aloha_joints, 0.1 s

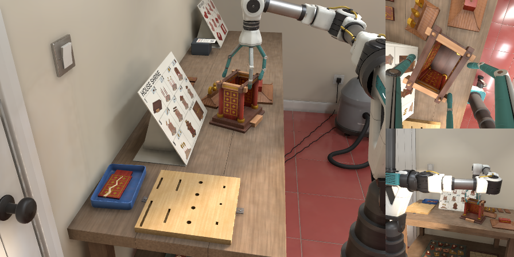R joints 103 87 -84 97 -88 103 28, 434 -499 160, 0 0 -100, -95 31 0, 135, tips 0 -104 196, 51 29 199, -51 29 199. Torso joints 291. Base. Camera 334 907 724, 20 -85 -49, -98 -22 -2
[1.792, 1.518, -1.468, 1.685, -1.542, 1.805, 0.491, 0.77, 0.000, -0.104, 0.196, 0.051, 0.029, 0.199, -0.051, 0.029, 0.199, 0.291, 0.000, 0.000, 0.000]

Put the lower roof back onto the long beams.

[1.819, 1.499, -1.434, 1.666, -1.536, 1.866, 0.488, 0.77, 0.000, -0.105, 0.196, 0.051, 0.030, 0.199, -0.051, 0.029, 0.199, 0.291, 0.000, 0.000, 0.000]
